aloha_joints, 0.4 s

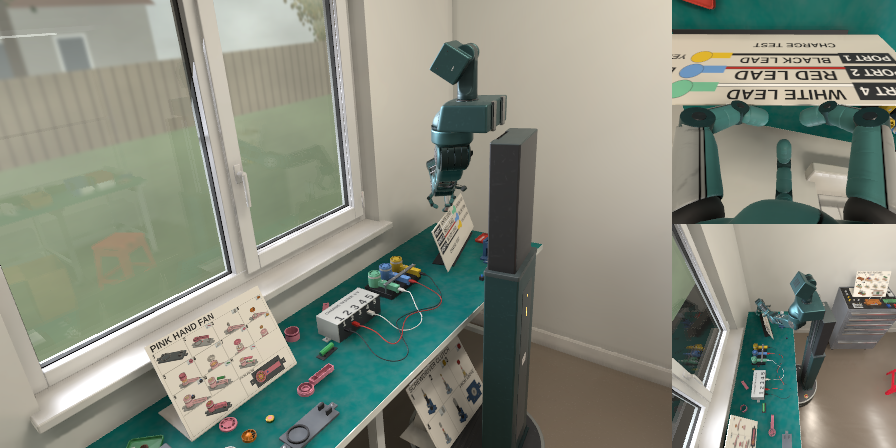R joints 61 50 49 -27 -73 -124, 343 -541 979, 10 1 -100, 38 92 5, 40, tips 0 -28 136, 25 14 136, -25 14 136. Torso joints 764. Base. Camera -493 1473 1803, 55 -75 -37, -83 -55 -10
[1.061, 0.872, 0.859, -0.471, -1.271, -2.170, 0.27, 0.000, -0.028, 0.136, 0.025, 0.014, 0.136, -0.025, 0.014, 0.136, 0.764, 0.000, 0.000, 0.000]

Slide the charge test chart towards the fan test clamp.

[1.069, 0.835, 0.894, -0.467, -1.267, -2.175, 0.27, 0.000, -0.028, 0.136, 0.025, 0.014, 0.136, -0.025, 0.014, 0.136, 0.764, 0.000, 0.000, 0.000]
